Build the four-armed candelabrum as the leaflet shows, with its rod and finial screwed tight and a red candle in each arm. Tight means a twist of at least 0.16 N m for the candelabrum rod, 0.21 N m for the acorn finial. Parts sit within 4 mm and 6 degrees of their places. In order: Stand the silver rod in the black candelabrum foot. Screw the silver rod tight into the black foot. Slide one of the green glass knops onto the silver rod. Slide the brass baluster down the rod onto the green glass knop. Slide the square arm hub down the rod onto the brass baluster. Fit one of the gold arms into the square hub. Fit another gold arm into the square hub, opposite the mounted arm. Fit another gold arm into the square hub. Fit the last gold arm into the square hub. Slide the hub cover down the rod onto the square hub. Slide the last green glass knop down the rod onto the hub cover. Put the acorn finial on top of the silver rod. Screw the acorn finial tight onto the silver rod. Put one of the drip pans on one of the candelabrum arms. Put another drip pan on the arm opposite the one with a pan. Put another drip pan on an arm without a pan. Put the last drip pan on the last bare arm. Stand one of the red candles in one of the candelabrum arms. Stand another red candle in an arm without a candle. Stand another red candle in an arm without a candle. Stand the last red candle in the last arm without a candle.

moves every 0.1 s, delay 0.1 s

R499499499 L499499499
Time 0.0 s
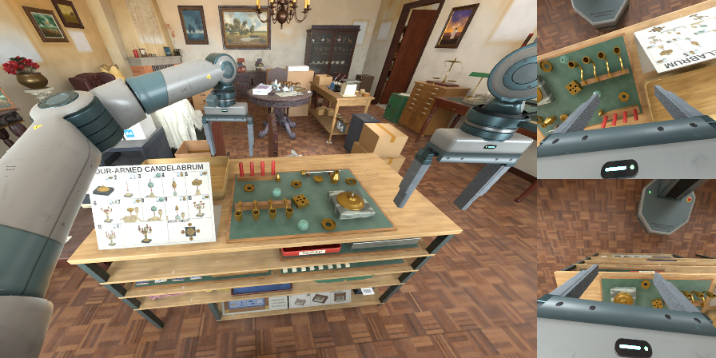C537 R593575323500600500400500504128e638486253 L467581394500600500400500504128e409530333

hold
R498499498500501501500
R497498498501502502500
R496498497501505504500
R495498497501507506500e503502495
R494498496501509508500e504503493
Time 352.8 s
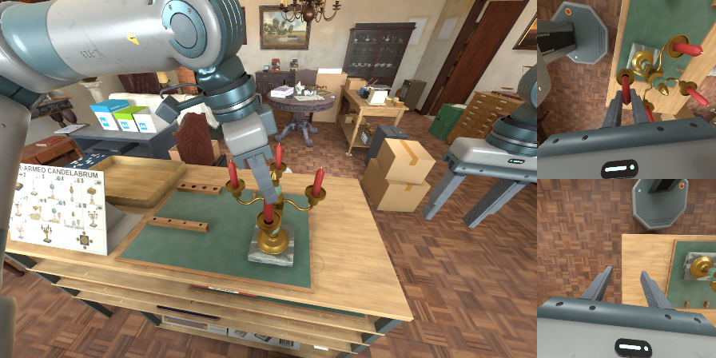C537 R598577314500600500404500528067e659527259 L501561316526596509477497597019e400506320

L499509500
L499507499
hold
L499501499
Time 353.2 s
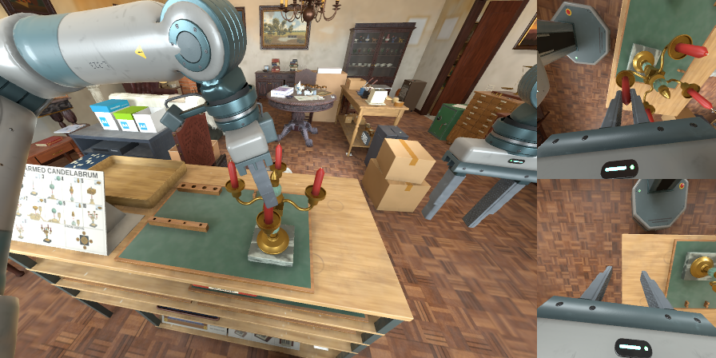C537 R598577314500600500404500528067e659527258 L501564316526596509477497597019e400508321

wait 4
L498499499
hold
hold
L498504498
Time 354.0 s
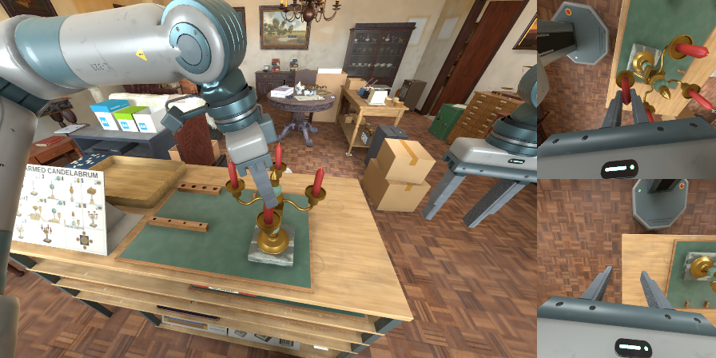C537 R598577314500600500404500528067e659527258 L501564316526596508477497597019e400509322

L498509498
L498513499
L499513499e500506503
L499511499e500504502
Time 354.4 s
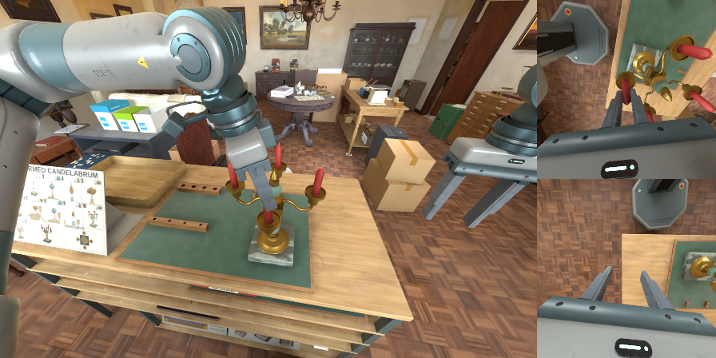C537 R598577314500600500404500528067e659527259 L501567316526596509477497597019e400510322

L499509499
L499506499
hold
hold
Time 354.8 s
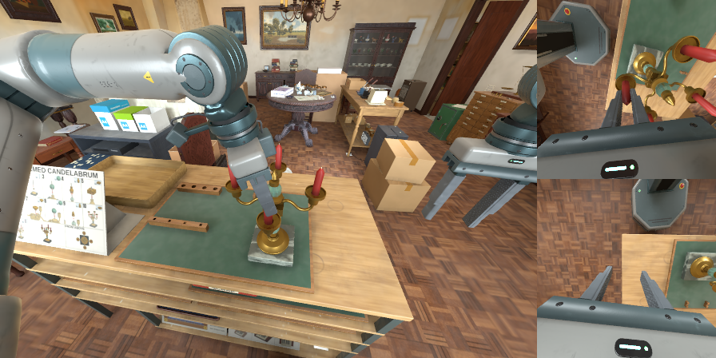C537 R598577314500600500404500528067e659527259 L501570316526596508477498597019e399511323

hold
L499501500500500500514
L498501500500500500512
hold
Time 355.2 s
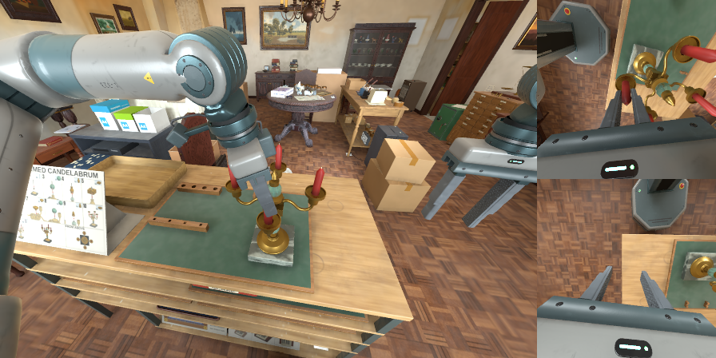C537 R598577314500600500404500528067e659527259 L501570316526596508477498597032e399511323

hold
L499498498
hold
hold
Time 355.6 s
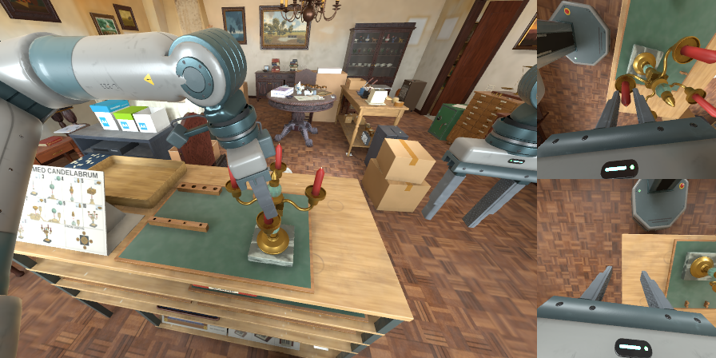C537 R598577314500600500404500528067e659527258 L500571316526596508477498597031e399512323

hold
L499490499
L498479499500499500500
L495466499500497501500
L489460499500493501500e494478485
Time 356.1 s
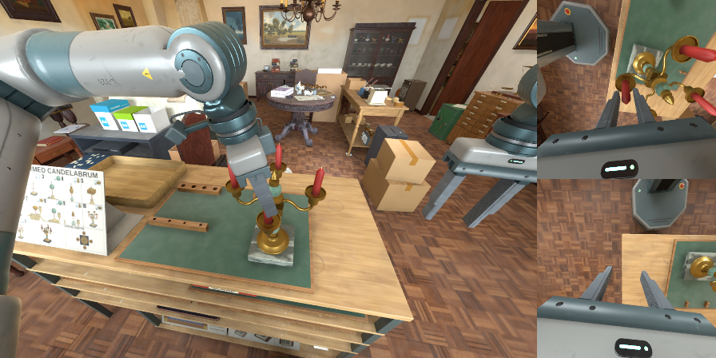C537 R598577314500600500404500528067e659527258 L501569316526596508477498597031e399510322

L471468501499482502500e481479478
L452481503498470503500e467483471
L437495504497461504500e457490468
L431502505496458503500e454496467
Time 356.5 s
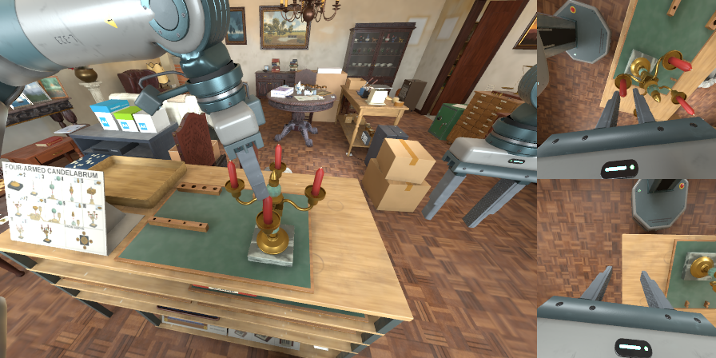C537 R597577314500600500404500528067e658527259 L493557317522597512461498592031e394503316

L429508505495456503500e452503467
L428512504494454502500e451509466
L428515503493454501500e451515466
L428517503493454501500e451519465
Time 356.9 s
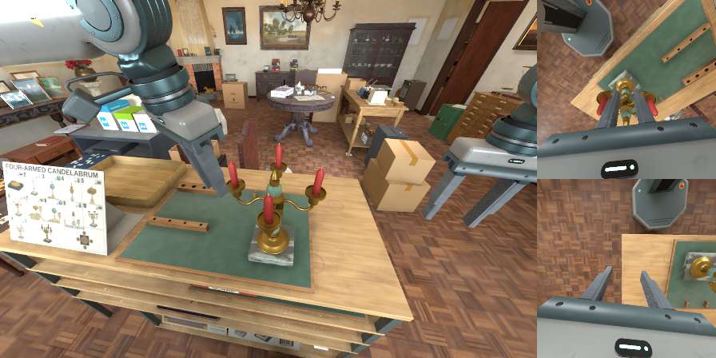C537 R598577314500600500404500528067e659527259 L471559319513598515422500562031e378503304

L429518503493455500500e454523465
L429519503494456501500e456526465
L430519502494456500500e460529465
L431519502494456500500e462530464
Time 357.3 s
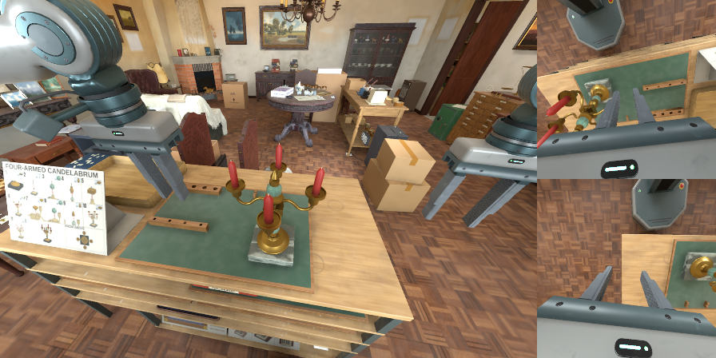C537 R598577314500600500404500528067e659527259 L447565321506599512401504514031e362511292

L431519502493456500500e465532465
L432519502493456500500e469532465
L432519502493457501500e471533466
L436518502494459501500e476530468
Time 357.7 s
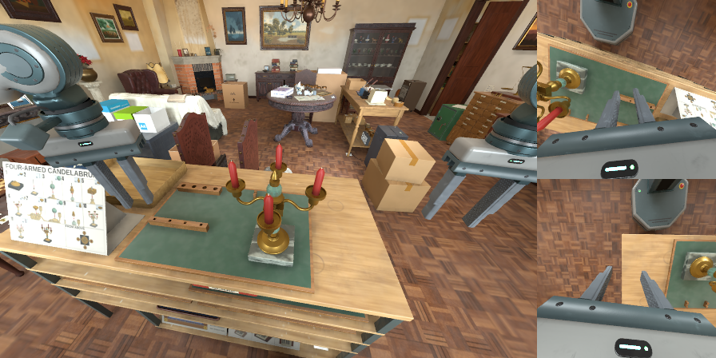C537 R598577314500600500404500528067e659527259 L425572322502600506407504464031e349521280

L454512501496471501500
L475506500498484501500
hold
L499499500
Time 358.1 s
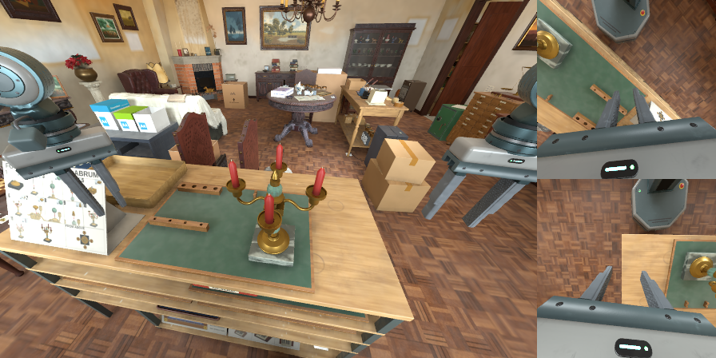C537 R598576314500600500404500528067e660527259 L408577322501600500426501432031e343530271

hold
hold
hold
hold
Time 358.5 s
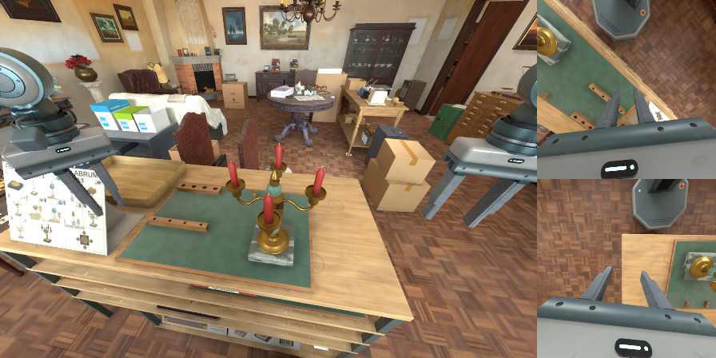C537 R598576314500600500404500528067e659527259 L408577322500600500427500431031e343530271

hold
hold
hold
hold
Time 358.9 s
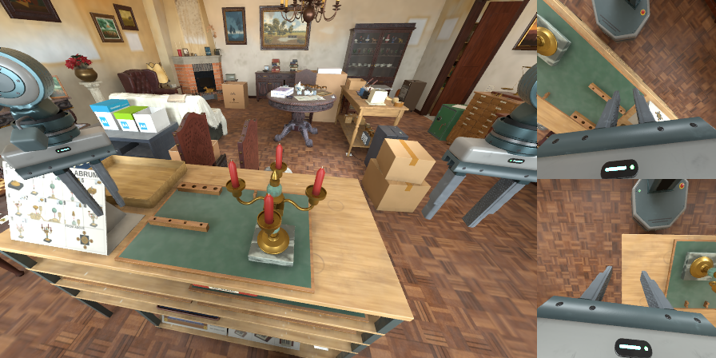C537 R598576314500600500404500528067e659527259 L408577322500600500427500432031e343530271

hold
hold
hold
hold
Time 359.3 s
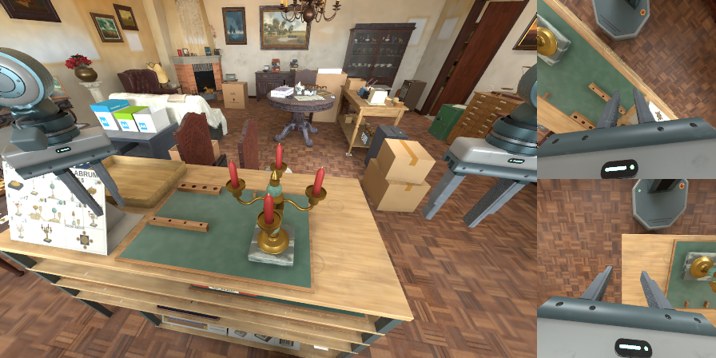C537 R598576314500600500404500528067e659527259 L408577322500600500427500432031e343529271

done
